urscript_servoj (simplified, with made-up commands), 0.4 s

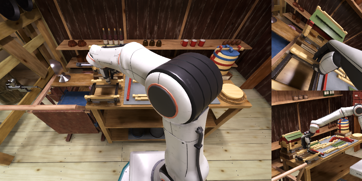R joints -38 14 99 -48 50 47, 601 333 105, 0 -1 -100, 100 -3 0, 13, tips 21 49 176, 33 82 178, 9 83 177, -14 60 80, -31 59 72. Torso joints 369. Base. Camera 20 157 634, 67 -1 -74, -1 -100 0
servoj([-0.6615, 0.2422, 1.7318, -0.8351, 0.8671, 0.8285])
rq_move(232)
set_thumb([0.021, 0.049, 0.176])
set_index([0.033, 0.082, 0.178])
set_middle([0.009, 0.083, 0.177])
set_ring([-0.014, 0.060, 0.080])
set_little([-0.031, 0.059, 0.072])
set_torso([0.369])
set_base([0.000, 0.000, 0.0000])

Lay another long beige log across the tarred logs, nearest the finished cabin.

servoj([-0.6860, 0.2860, 1.7082, -0.8505, 0.8425, 0.8858])
rq_move(254)
set_thumb([0.023, 0.067, 0.170])
set_index([0.032, 0.072, 0.174])
set_middle([0.008, 0.074, 0.174])
set_ring([-0.014, 0.061, 0.079])
set_little([-0.030, 0.059, 0.072])
set_base([0.000, 0.000, 0.0003])
